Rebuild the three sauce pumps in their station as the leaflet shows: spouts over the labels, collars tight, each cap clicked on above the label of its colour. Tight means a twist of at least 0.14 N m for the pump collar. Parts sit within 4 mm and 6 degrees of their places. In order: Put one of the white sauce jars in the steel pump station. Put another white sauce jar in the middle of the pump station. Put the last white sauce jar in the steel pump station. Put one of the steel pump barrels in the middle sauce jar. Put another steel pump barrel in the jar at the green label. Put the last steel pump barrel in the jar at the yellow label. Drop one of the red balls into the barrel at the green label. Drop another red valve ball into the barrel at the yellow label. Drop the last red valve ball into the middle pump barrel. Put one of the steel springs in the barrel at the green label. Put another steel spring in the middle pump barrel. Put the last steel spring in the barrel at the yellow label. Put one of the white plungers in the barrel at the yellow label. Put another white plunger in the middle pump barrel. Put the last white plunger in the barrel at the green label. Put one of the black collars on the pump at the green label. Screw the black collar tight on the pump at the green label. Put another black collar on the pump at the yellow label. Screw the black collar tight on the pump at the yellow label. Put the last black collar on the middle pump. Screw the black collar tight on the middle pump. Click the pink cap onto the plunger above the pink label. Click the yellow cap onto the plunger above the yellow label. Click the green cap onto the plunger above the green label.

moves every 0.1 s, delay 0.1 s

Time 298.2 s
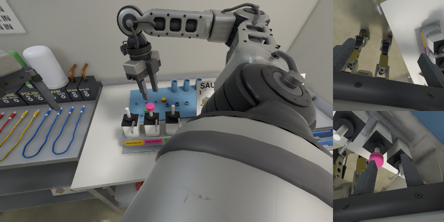C545 R486575341515598490553500585042e550526348 L431552289500600500549500587110e415495218 E439546

Re500493499 Le501499500
Le499504500
Re500491499 Le499504501
hold
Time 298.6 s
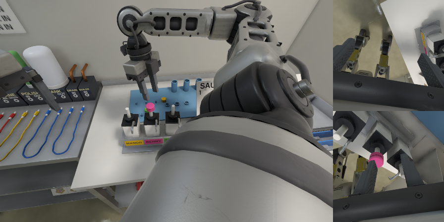C545 R486575341515598490553500585042e550524348 L431552289500600500549500587110e415496218 E439546

Re499492499
hold
hold
hold
